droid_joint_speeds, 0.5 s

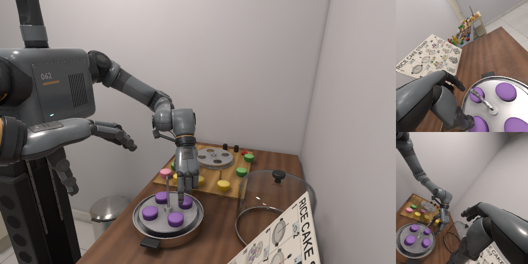R joints -7 46 35 130 109 -80 -34, 435 -290 332, 25 44 -86, 44 74 51, 96, tips 17 -13 122, 29 106 123, 6 107 125, -18 107 121. L joints 45 36 -57 107 55 -59 5, 524 -48 124, -1 -1 -100, -42 91 -1, 39, tips 17 -9 123, 27 -84 125, 6 -44 75, -13 -40 66. Torso joints 762. Base. Camera 705 -626 544, -22 91 -35, 97 24 1

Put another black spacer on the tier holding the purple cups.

[0.00, 0.00, 0.00, 0.00, 0.00, 0.00, 0.00, 0.00, 0.000, 0.000, 0.000, 0.000, 0.000, 0.000, 0.000, 0.000, 0.000, 0.000, 0.000, 0.000, -0.32, 0.39, 0.22, 0.24, -0.24, 0.00, 0.55, 0.59, 0.000, 0.000, 0.000, 0.000, 0.000, 0.000, 0.000, 0.000, 0.000, 0.000, 0.000, 0.000, 0.000, 0.000, 0.000, 0.000]
